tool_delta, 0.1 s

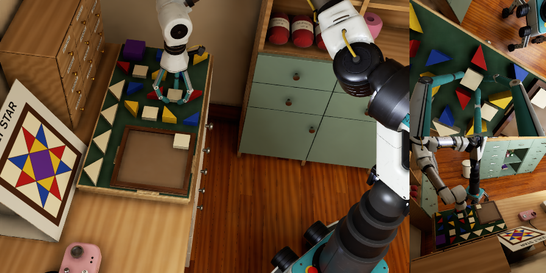R -24 1117 1017, 0 100 0, -11 0 -99, 43, tips 0 -44 199, 18 10 200, -18 10 200. Base. Camera 1165, 5 79 61, 100 -6 0

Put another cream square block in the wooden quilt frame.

R485529468500500500485t500506500i498496499m501497499 B500500500
